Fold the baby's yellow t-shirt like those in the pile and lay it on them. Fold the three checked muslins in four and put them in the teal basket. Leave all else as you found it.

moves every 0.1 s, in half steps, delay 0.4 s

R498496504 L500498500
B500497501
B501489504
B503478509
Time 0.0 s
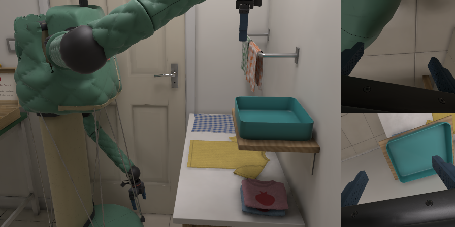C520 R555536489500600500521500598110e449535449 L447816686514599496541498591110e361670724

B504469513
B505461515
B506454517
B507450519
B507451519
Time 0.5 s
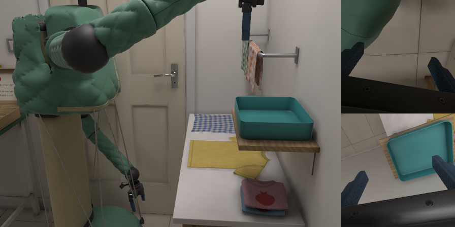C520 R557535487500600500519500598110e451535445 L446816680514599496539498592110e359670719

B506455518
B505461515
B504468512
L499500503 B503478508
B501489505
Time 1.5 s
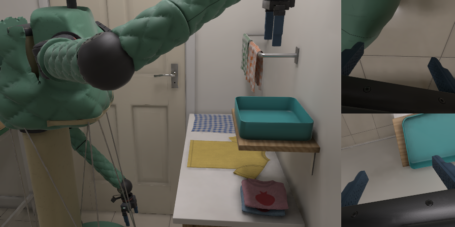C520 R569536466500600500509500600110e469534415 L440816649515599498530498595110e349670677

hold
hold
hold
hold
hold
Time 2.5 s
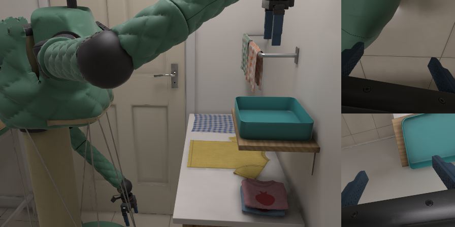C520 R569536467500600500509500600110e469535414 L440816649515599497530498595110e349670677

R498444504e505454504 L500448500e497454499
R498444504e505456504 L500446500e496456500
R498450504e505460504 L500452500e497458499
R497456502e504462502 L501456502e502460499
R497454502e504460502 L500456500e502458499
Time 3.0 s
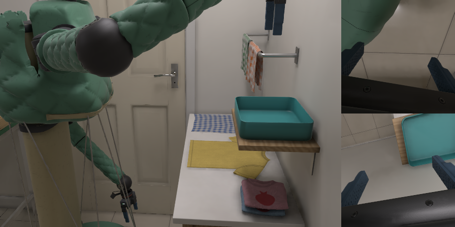C520 R569528467500600500509500600110e469528414 L440808649515599497530498595110e349664677

R498454504e504460502 L500456500e502460499
R498456504e504460502 L500460500e503462498
R498458504e503462501 L499460503e503462498
R498456504e503462501 L498458501e503460498
R498454504e504460502 L500456500e503458498
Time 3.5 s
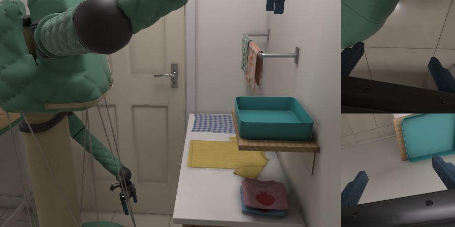C520 R569516466500600500509500600110e469517415 L439795649515599497530498595110e348652677

R497454502e503458501 L500458500e503458498
R497452502e503458501 L500456500e502458499
R498454504e504460502 L498456501e501460497
R498454504e504460502 L498456501e501460497
R498456504e504460502 L500458500e503460498
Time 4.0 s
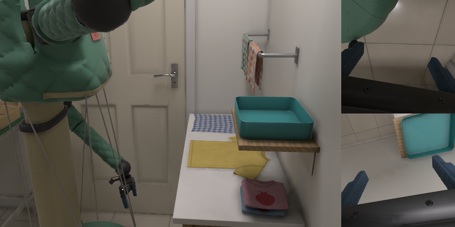C520 R569505467500600500509500600110e469506415 L440784649515599497530498595110e348641677

R498454504e503460501 L501458502e503460498
R498460504e503462501 L499462503e505462497
R498466504e500464500 L498470501e509464495
R497478502e500478500 L500480500e509476495
L500492500
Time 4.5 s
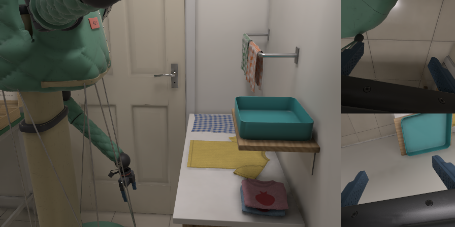C520 R569494467500600500509500600110e469494415 L440773649515599497530498595110e348630677

hold
hold
R496494505
hold
R484506508499500498500e490496495 L510488501
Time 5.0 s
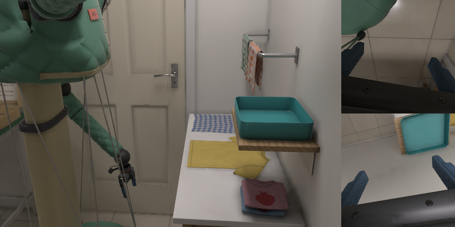C520 R569489466500600500509500600110e469487414 L440768649515599497530498595110e349623677

R454530517500500496500e449490475 L538462497500498500500
R426552525500500493500e423490463 L564438493500496500500
R415562526500500493500e423510463 L570430492498496501500
R418566527500500493500e433526468 L569428493498496501500
R424570528500500493500e438532472 L570426495500494500500
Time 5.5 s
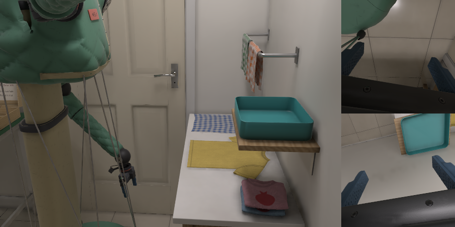C520 R567490467501600500509500600110e468487414 L441767649514599497530498595110e349623677

R432568528500500493500 L564428493
R437572527500500493500 L561428495497496499500
R441572527500500493500 L552426496498496501500
R446572526500500493500 L546424498500496500500
R452574525499502491500 L540424496500496500500
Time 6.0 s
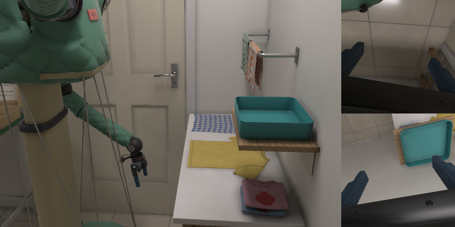C520 R547508474508600499509500600110e448490404 L459748647514599498526499597110e351624678

R463576523497502492500 L532424499498494501500
R471578522499500494500 L525420499
R480580522500500493500 L516418499500496500500
R485584521499500491500 L512416500499496498500
R487584520499500491500 L507414500499496498500
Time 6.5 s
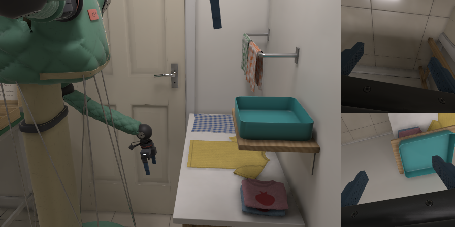C520 R534529479515599498510500599110e435498400 L472729645514599497522500597110e353625678

R488588519499498491500 L507410500499496498500
R488590519501500490500 L506408501499496498500
R491592520500500488500 L503406501500496500500
R491592520498500489500e501520502 L501404502502496499500
R494596520499500491500e506518501 L503404501501496497500
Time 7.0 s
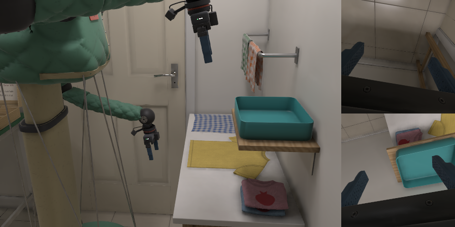C520 R530551484522598497510500599110e429504398 L476706645515599497518500598110e350623679

R494594520499500491500 L506408501499496498500
R494598520498500489500 L506408501500496500500
R495596519498500489500 L506412501500496500500
R497594518499500491500 L506416501499496498500
R498594520499500491500 L507422500499496498500
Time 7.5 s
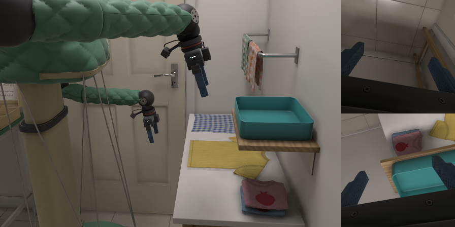C520 R528577489530595497510500599110e428510398 L477681645516599498515500599110e347621679

R499592522501498490500 L510428501499496498500
R503590520499500491500e531534512 L519434500501498497500
R507590519499500494500e540534515 L531438497500498496500
R514588522499500494500 L550442493499500494500
R523588521499500494500 L566446490499500494500e589544476
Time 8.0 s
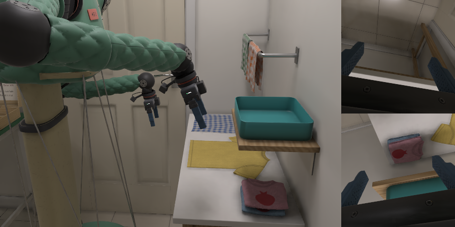C520 R528604494538592496510500599110e433519399 L479659645517598498511500599110e349622678

R527588521501500494500 L583448486499500494500
R531590521501500494500 L595450483499500494500
R533588519499500494500 L603454484500500493500
R530574519e546542528 L590462487
R516540514 L551476492
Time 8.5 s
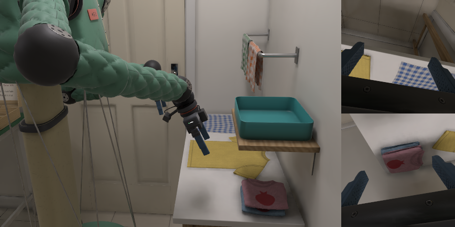C520 R532629498543590495510500599110e443530404 L492644643522598498510500599110e362629675

R503508505501500497500 L513490499499500498500
R494494501
hold
hold
hold
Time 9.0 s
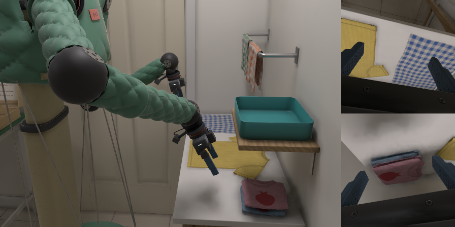C520 R540647502546589495510500599110e454541410 L513635639525597498510500599110e390639670

R505496504
L502500503
hold
hold
hold
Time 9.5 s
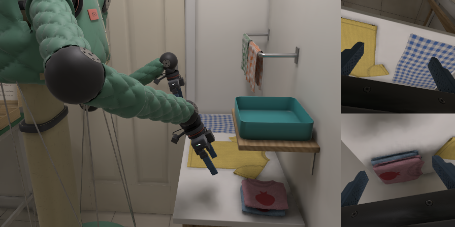C520 R539647502547588495510500599110e453541410 L513635639526597497510500599110e390639670

L497498502
R495500508504502502500
R491502515509506504500
R484504524515510505500
R478504533521514508500
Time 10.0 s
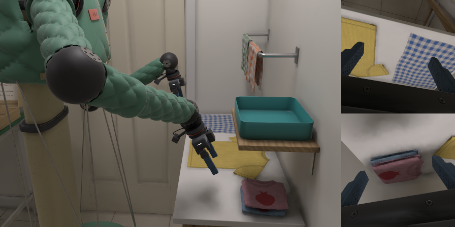C520 R540646502547588496510500599110e453541410 L513635639526597497510500599110e390639670

R471506541528516511500e501504502
R467504549534520514500e501502502
R465502557538526516500
R460500565543532520500
R458494573550536523500e494512501
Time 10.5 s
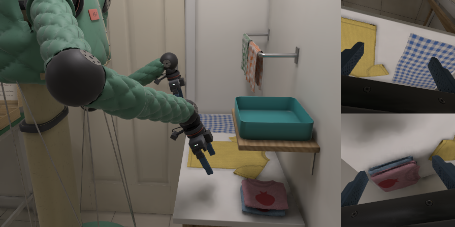C520 R536648508542591504519487597110e453543410 L513635639526597497510500599110e390639670

R457488578555540527500e493510500
R457478583558544533500e491512501
R458470587561548538500e488516500
R461460585561552542500e488514500
R467452584564556547500e488514500
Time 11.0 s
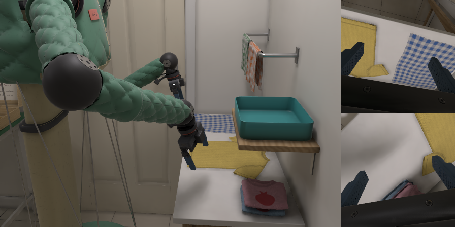C520 R526648524531591529549459577110e451545410 L513635639526597497510500599110e390639670

R477442580567558551500e487516501
R483434576569562558500e487518501
R493426568569564563500e484518501
R501422556570564565500e484516501
R512422542571564569500e484516501
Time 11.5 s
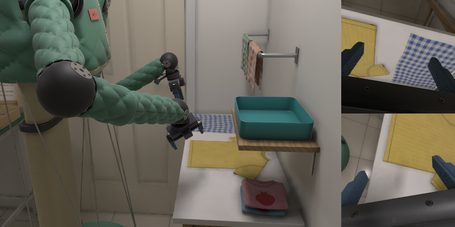C520 R517639545522573564589459517110e448549410 L513635639526597497510500599110e390639670

R521426530573564572500e484516501
R532428518575566576500e483518503
R538438505573566577500e479524504
R543444490578568581500e472532503
R544460475577568579500e473528502
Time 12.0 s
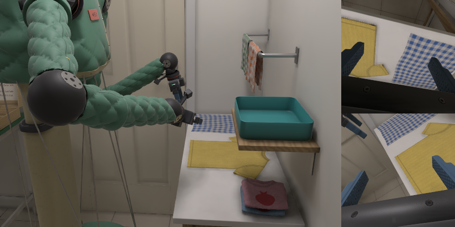C520 R518620559533540586585527455110e442553410 L513635639526597497510500599110e390639670

R540476461574564574500e473524502
R536490452573564572500e475520501
R531506443568564568500e478518502
R523518439566564565500e478516502
R512530436565564563500e478516502
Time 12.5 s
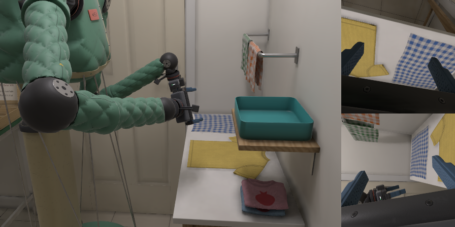C520 R529608555564517575511594469110e437557410 L513635639526597497510500599110e390639670

R501540436561562561500e479514501
R491544440555560555500e482512502
R482548441550560551500e482510502
R473550444547560549500e485508502
R467548450539556544500e487508501
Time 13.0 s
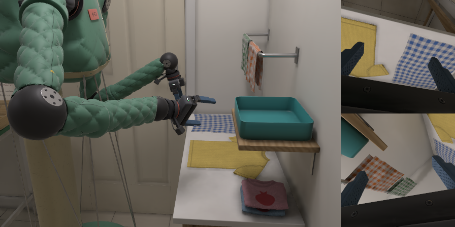C520 R535613539586527544455580540110e431561410 L513635639526597497510500599110e390639670

R459546457534554540500e487510501
R455544462530550538500e488506500
R456538466527546533500e491504501
R457534472521540527500
R459528479516534523500
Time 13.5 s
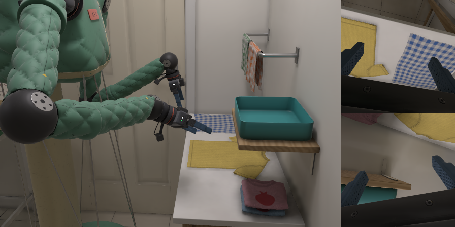C520 R529626524583553515464531588110e426563410 L513635639526597497510500599110e390639670

R462522481514530522500
R467518485509526518500
R473512491507522515500
R479508496506514510500
R486504497503508505500
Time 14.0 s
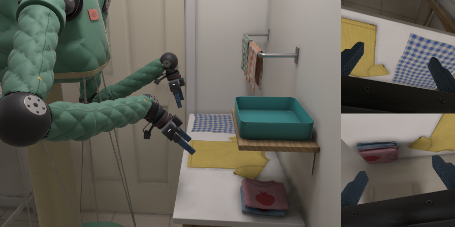C520 R518636516569572499496505600110e422565410 L513635639526597497510500599110e390639670

hold
hold
hold
hold
hold
